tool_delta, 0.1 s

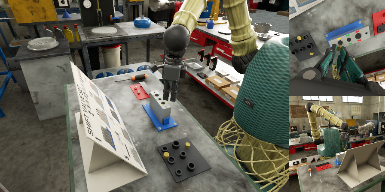R 108 406 565, 1 100 -1, 27 0 96, 13. Camera 554, 0 59 81, 100 -1 0

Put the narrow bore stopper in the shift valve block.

R524524504500500496497
